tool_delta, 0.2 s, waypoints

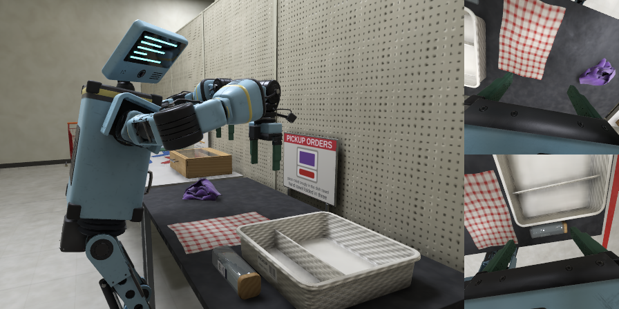R 95 180 968, 0 100 0, 45 0 -89, 110. L -34 141 1402, 0 100 0, -46 0 89, 110. Base. Camera 1319, 0 16 99, 100 1 0

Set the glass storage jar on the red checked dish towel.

R500499500 L500501500 B520447489
